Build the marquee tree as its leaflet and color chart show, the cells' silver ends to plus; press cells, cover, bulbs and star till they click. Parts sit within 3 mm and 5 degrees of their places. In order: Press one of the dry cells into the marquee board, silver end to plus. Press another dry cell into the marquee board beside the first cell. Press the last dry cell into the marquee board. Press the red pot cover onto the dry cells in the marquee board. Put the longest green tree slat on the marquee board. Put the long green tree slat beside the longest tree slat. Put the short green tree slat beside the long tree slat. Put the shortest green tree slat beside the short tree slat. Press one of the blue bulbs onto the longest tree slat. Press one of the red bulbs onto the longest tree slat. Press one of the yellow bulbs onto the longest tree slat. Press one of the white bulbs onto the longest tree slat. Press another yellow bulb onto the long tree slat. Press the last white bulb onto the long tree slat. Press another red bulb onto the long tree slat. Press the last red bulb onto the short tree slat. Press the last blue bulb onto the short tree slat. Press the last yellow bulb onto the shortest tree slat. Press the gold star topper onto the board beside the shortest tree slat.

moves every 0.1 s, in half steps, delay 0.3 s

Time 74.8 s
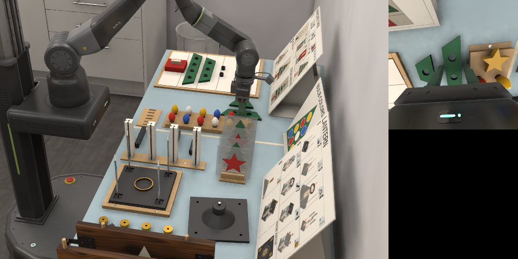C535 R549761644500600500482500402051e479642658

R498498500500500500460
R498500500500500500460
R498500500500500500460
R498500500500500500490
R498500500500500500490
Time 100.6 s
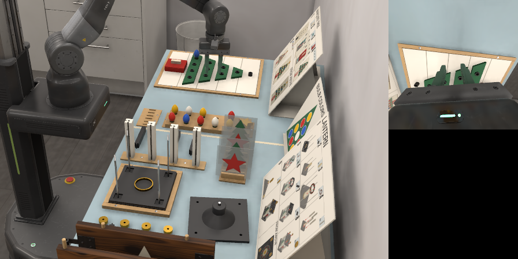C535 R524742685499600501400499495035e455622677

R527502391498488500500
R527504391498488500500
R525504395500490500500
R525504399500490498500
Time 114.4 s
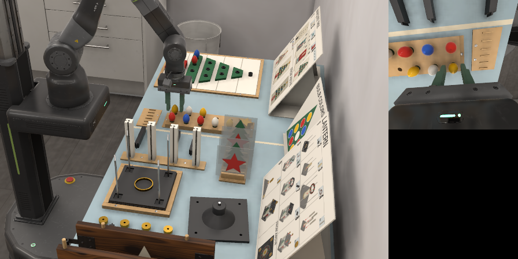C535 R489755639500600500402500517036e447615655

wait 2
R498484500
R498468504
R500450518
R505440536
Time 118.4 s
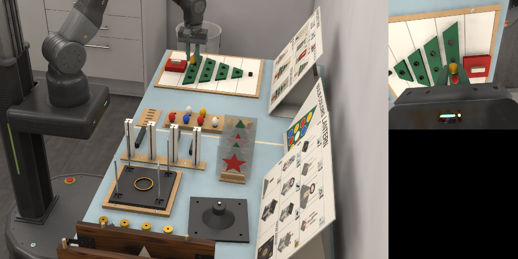C535 R504747717500600500402500517022e445621693

R498518498
R498518500
R498518500
R498522498
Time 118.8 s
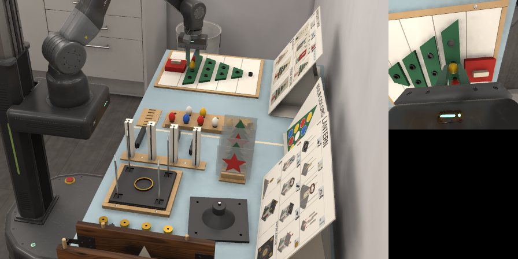C535 R504752717500600500402500517022e447624695

R498524498
R498522498
R498508498
R498496498
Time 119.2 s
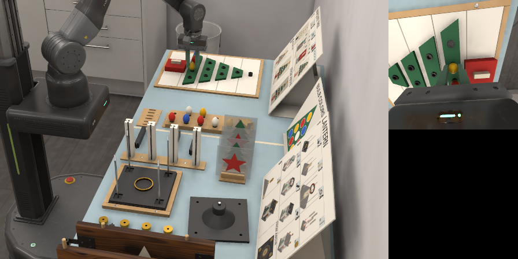C535 R504753717501600500402501517022e448624695

R498492498
hold
hold
R498492498500500500510
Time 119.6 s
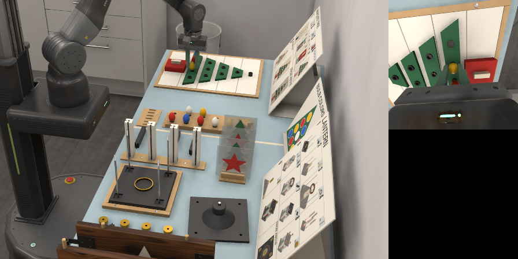C535 R504753717500600500402501517022e447624695

hold
hold
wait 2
R498498500
R498492500
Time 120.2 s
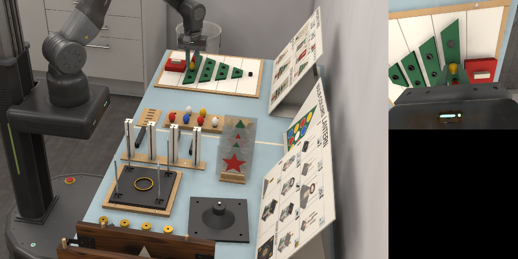C535 R504753717500600500402500517032e447624695

R498476498
R498458486
R497448464
R496454436
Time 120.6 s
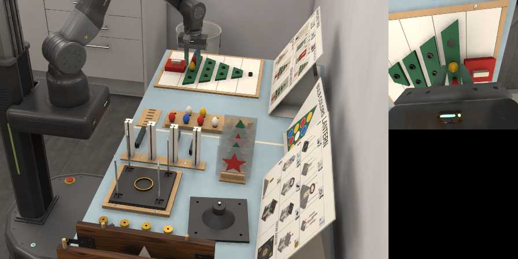C535 R504752717500600500402500517032e447623695

R494472408
R495490392500500500503
R495500388
R495506388
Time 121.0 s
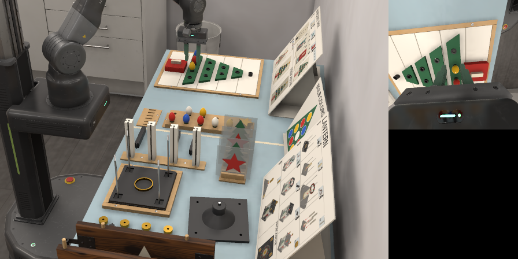C535 R503742707501600500402501517032e442618688

R495508390
R495506390
R495506388
R495508388
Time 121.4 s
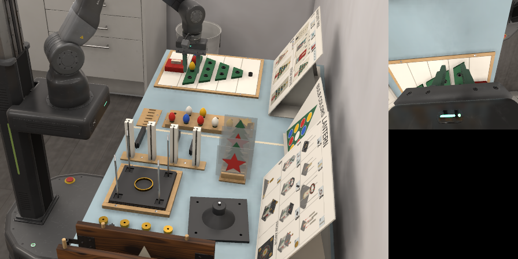C535 R503742683501600500401500517035e442614676

R495508388
R495506392
R497506396
R496506414
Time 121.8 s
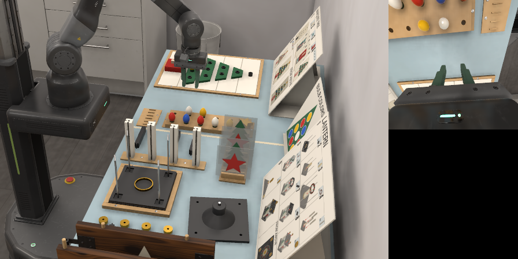C535 R502744660500600501401500517035e443613666

R497504442
R497500470
R498498488
hold
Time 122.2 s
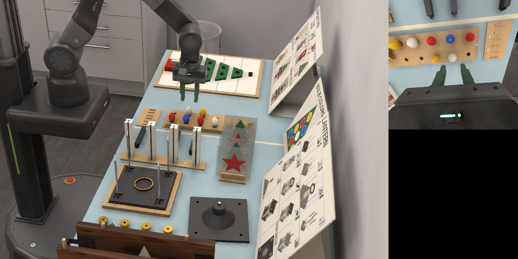C535 R502745639501600501402500517035e446614656

hold
R498500502
hold
hold
R498500502
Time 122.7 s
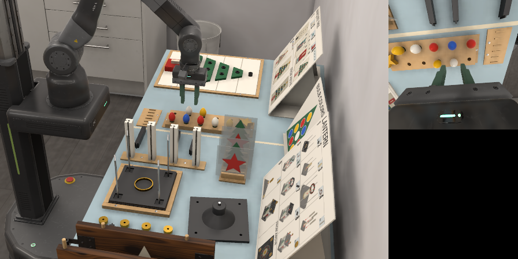C535 R502745637500600500402500517035e446614654

hold
hold
hold
R498508502502500502500
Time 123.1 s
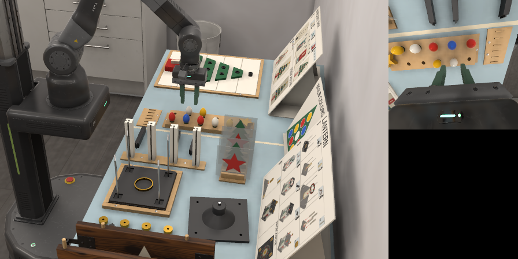C535 R502745637500600500402500517035e446614654

R496520502
R496532500
R498538500
R498530500
R498518500
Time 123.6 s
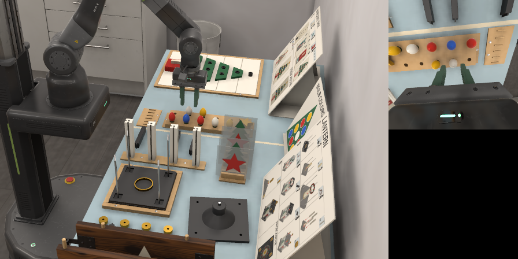C535 R501748637499600501402499517035e448615654

R498508500
hold
hold
R498498500500500500464
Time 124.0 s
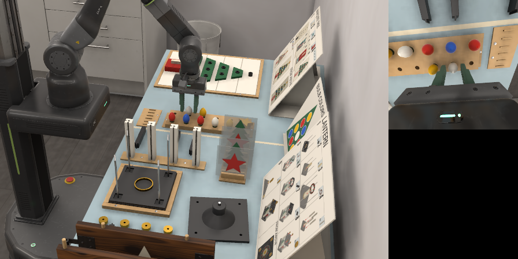C535 R501754637499600501402499517035e453618654

hold
hold
hold
hold
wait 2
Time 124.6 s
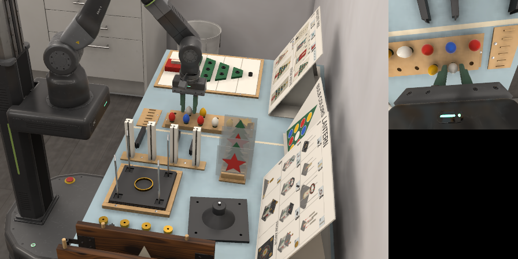C535 R501754637499600501402499517023e454618654

hold
R498484500
R498468504
R498450516
R499440534
R500446562
R500460586
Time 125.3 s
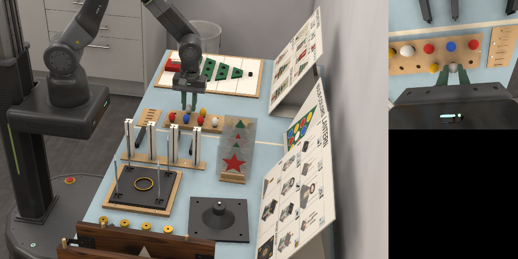C535 R501751638499600501402499517022e451617654

R499474598
R497482602500500500500
R499488602
R499488602
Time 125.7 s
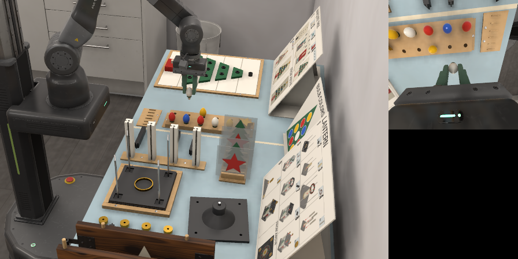C535 R501741647499600500402499517022e442612660

R499488602
R497488602
R499492602
R499500598
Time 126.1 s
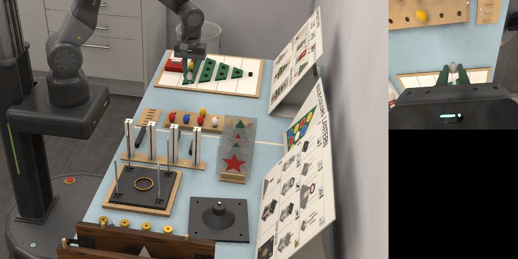C535 R502737672499600500402499517022e439611669

R500518584
R498534566
R499536538
R498528514
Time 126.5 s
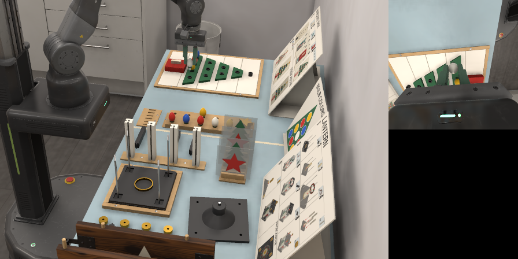C535 R502736694499600500402499517022e438613678

R498516500
hold
hold
hold
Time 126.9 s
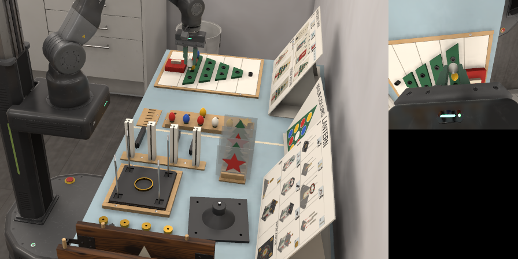C535 R502743704499600500402499517022e442616685

hold
hold
R500496496
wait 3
R496512498
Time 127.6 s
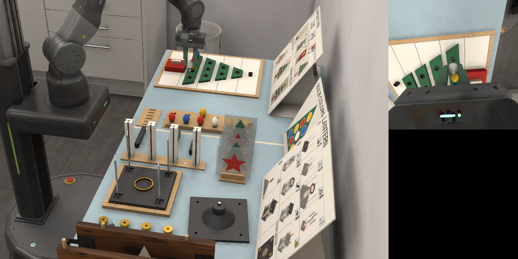C535 R502744703499600500402499517022e442617685

R496524498
R498530498502500500500
R500528498
R500524498
R498520500
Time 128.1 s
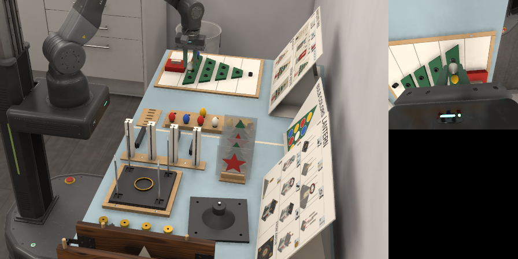C535 R501746703499600500402499517022e444618686

R498518500
R498518498
R498520498
R498524498
